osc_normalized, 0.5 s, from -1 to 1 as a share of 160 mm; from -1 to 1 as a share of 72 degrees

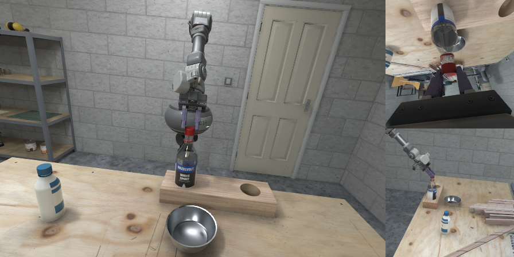R 538 -452 272, 51 -46 -72, 67 75 0, 34. Camera 986 -848 484, -70 63 -34, 64 76 9

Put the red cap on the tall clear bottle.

[-0.003, -0.001, -0.035, 0.000, 0.000, 0.000, 0.49]
